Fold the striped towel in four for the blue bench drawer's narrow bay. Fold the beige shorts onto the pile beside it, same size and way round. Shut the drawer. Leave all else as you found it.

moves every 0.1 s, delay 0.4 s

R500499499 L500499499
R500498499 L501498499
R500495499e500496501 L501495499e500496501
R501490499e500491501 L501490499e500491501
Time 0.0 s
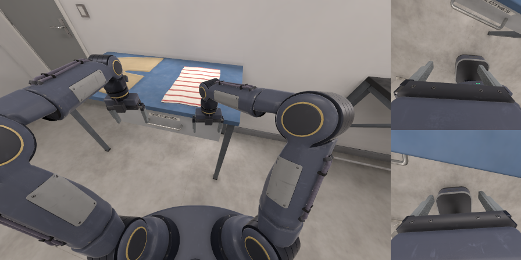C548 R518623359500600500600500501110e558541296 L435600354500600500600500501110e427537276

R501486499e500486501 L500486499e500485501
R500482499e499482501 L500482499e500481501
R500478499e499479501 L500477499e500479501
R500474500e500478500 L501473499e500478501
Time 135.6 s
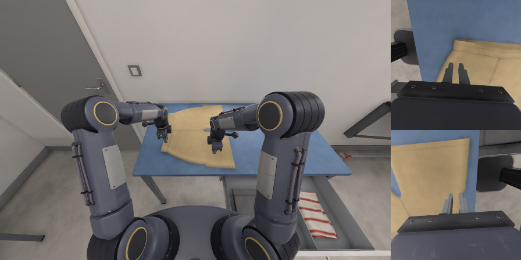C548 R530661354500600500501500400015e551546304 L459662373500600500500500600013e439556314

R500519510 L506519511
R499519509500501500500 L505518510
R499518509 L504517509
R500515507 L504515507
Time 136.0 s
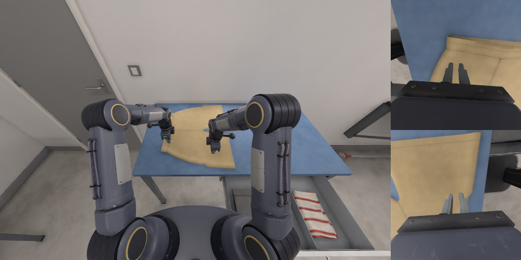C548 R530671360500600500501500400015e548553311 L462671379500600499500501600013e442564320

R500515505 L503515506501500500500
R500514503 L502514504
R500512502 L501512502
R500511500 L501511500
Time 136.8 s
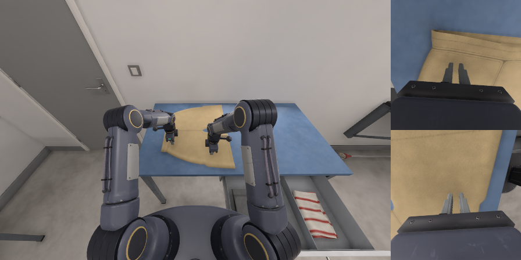C548 R530684365500600500500500400015e545563320 L465684385500600500500500600013e446575328

R500507499 L500506499
hold
L500501499
R500500499
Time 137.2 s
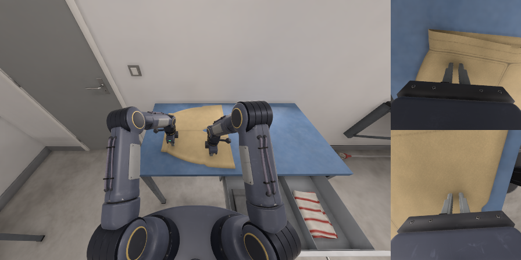C548 R530688365500600500500500400015e544565322 L465688385500600500500500600013e446577329

hold
hold
R500500497 L500500497
R500500495 L500500495
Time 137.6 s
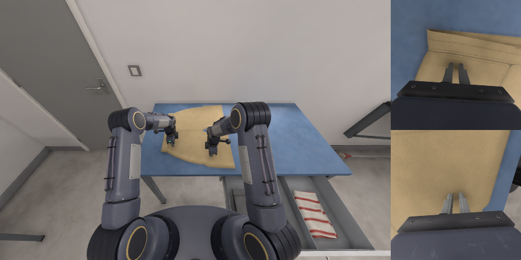C548 R530689365500600500500500400015e544566323 L465689385500600500500500600013e446578329

R500501492 L500501492
R500501490 L500501490
R501501488 L500501488
R501501488 L500501487
R500501487 L501501487
R500502487 L500502486
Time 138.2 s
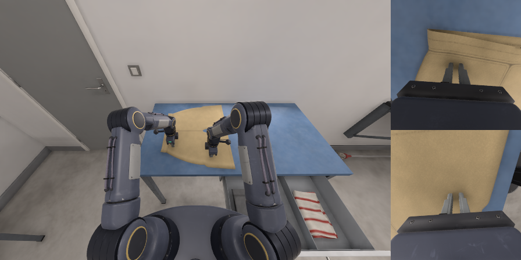C548 R530689363500600500500500400015e544565322 L465689383500600500500500600013e446576328

R500502487 L500502487e496498498
R501502487 L500502486499500500503
R501502487 L500502487499500500503
R501502488 L500503489
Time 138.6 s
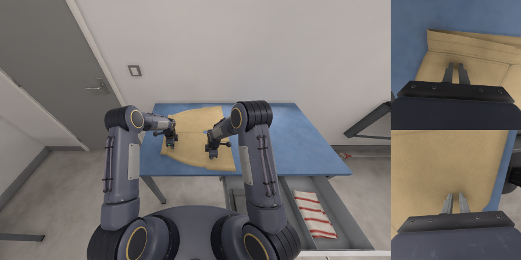C548 R530689359500600500500500400015e543563321 L465689379500600501500499600013e446574327

R500503490 L500503490
R500503492 L500503491500500500497
hold
R501503496
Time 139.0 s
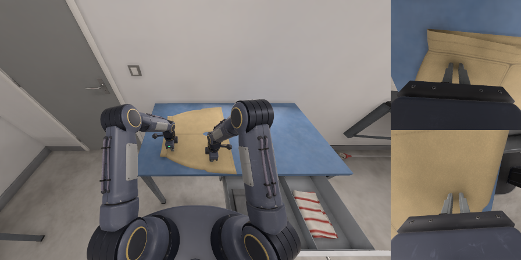C548 R530689355500600500500500400015e543561319 L465689375500600500500500600016e445572326

hold
hold
hold
L500503497499500500503
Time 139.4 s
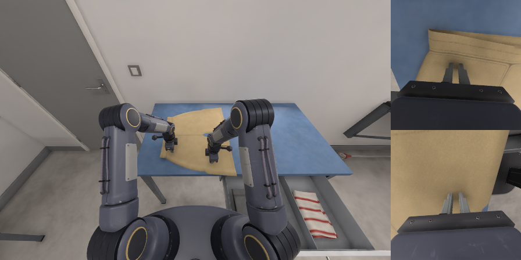C548 R530689353500600500500500400015e543561319 L465689373500600501500499600013e445571325

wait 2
R501496498 L500496497
R501490499 L500490498
R501485501 L500485499500500500497
R502484502 L500484499
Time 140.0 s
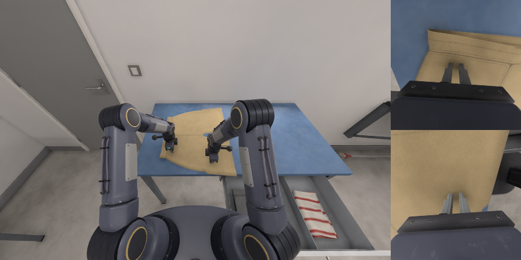C548 R530689353500600500500500400015e543561319 L465689373500600501500499600015e445571326

R502485504 L500485499
R502487505500500501506e509495498 L500487500500500500514
R503489507e510497500 L499488500500500500508
R505490509499500500512e508499501 L498489500499500500514
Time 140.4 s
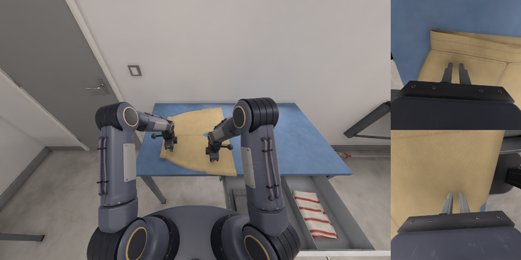C548 R530684353500600500500500400015e544558316 L464684373500600500500500600016e444567323

R506490511e507501502 L496491499
R509490515499500500515e508503503 L495490499499500500503
R512491518e509505505 L494491498499500500500
R514492521499500500506e510507506 L494491497499500500514
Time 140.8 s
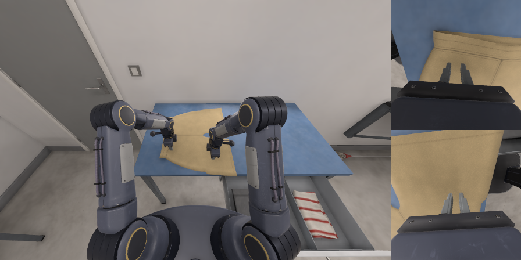C548 R531680357500600499500499400017e547556315 L464680373500600500500500600030e444565322

R516492524e511509508 L492492497499500500500
R518492526499500500506 L491492497499500500506
R519493529 L490493497499500500500
R521493532499500500506 L490493497499500500506
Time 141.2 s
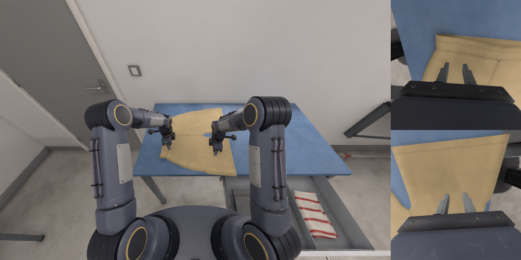C548 R536676364500600498500498400038e551557316 L462676372500600498500502600039e442563320

R523494535 L489494497499500500500
R525495537499500500506 L489494496499500500505
R526496539 L487496495
R526497538 L487497496499500500500
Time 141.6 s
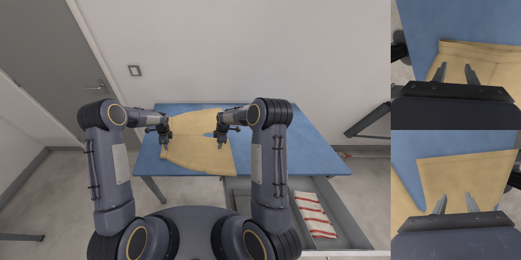C548 R544673377500600496500496400050e556562321 L458673372500600497500503600051e439562318

R516498524 L492498498
R506499508
hold
hold
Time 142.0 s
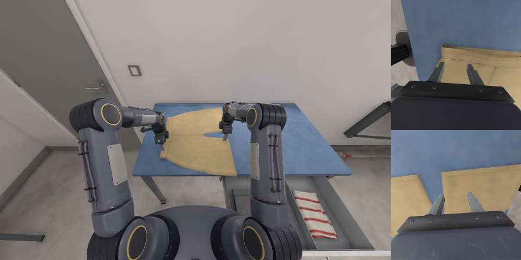C548 R555671393499600495500495400056e560573328 L452671370500600495500505600056e436560316

L500499499
hold
R499499499
hold
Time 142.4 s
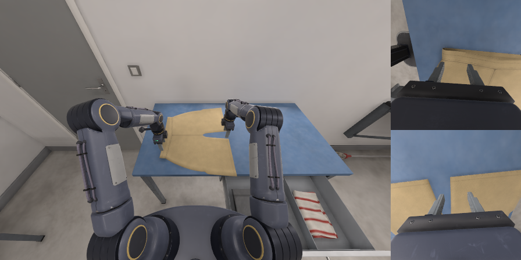C548 R556671395500600495500495400056e560575329 L452671370500600495500505600056e436560316

R499500500
hold
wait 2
B502500500
B509500500
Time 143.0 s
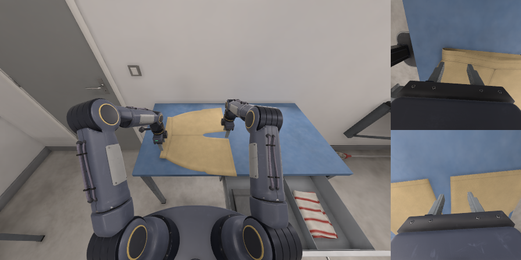C548 R556671396500600495500495400056e560576329 L452671370500600495500505600056e436560316

R500499499 B520500500
B531500500
B540499499
B547499499
